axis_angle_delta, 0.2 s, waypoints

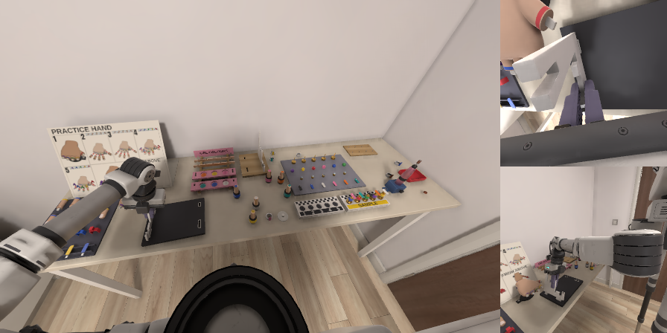R 614 291 73, 0 26 -97, 3 -97 -26, 6. Base. Head -10 45. Camera 250 -14 622, 70 -12 -71, -17 -98 0

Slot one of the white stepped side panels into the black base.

position: 0.0 0.5 -0.1; rotation: -1.00 0.01 0.01 6.2; gripper: 0.0
base: 0.0 0.0 0.0
